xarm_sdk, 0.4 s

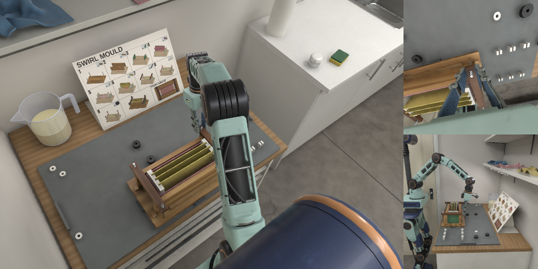R 508 -237 142, -17 0 -99, 1 -100 0, 25. Base. Camera -1 222 1052, 42 -39 -82, -60 -80 8
arm.set_servo_cartesian([507.7, -237.2, 142.3, -180.0, 9.8, 0.5])
arm.set_gripper_position(155)
base.move(0.0, 0.0, 0.0)

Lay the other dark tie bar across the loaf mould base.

arm.set_servo_cartesian([507.7, -237.2, 140.3, -180.5, 9.9, 0.4])
arm.set_gripper_position(236)
base.move(-0.1, -0.1, 0.0)
